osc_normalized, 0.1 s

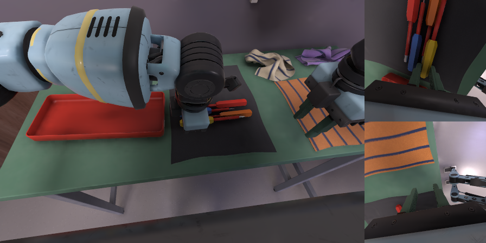R 378 -309 76, -1 0 -100, -100 0 1, 40. L 449 -54 23, 21 1 -98, -98 -1 -21, 21. Base. Head -7 56. Camera 214 -9 379, 55 -7 -83, -12 -99 0

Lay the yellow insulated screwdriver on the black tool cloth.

[0.000, 0.000, 0.000, 0.000, 0.000, 0.000, 0.27, -0.001, -0.002, -0.003, 0.000, 0.000, 0.000, 1.00, 0.000, 0.000, 0.000, 0.000, 0.000]
